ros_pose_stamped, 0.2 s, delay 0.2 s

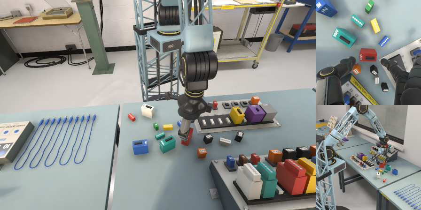R 650 -238 90, -3 3 -100, -60 80 4, 71, tips 0 -49 176, 30 125 157, 0 46 178, -30 124 157. Camera 964 -509 585, -67 30 -68, 44 90 -3
pose: {position: {x: 0.6502, y: -0.2375, z: 0.0903}, orientation: {x: 0.316, y: -0.949, z: -0.020, w: 0.010}}
gripper: {position: 0.0715}
thumb: {thumb_x: 0.0000, thumb_y: -0.0485, thumb_z: 0.1760}
index: {index_x: 0.0303, index_y: 0.1248, index_z: 0.1569}
middle: {middle_x: 0.0000, middle_y: 0.0463, middle_z: 0.1778}
ring: {ring_x: -0.0303, ring_y: 0.1243, ring_z: 0.1572}

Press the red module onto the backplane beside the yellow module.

pose: {position: {x: 0.6505, y: -0.2374, z: 0.0677}, orientation: {x: 0.320, y: -0.947, z: -0.020, w: 0.004}}
gripper: {position: 0.0660}
thumb: {thumb_x: 0.0000, thumb_y: -0.0475, thumb_z: 0.1760}
index: {index_x: 0.0303, index_y: 0.1238, index_z: 0.1569}
middle: {middle_x: 0.0000, middle_y: 0.0453, middle_z: 0.1778}
ring: {ring_x: -0.0303, ring_y: 0.1243, ring_z: 0.1562}
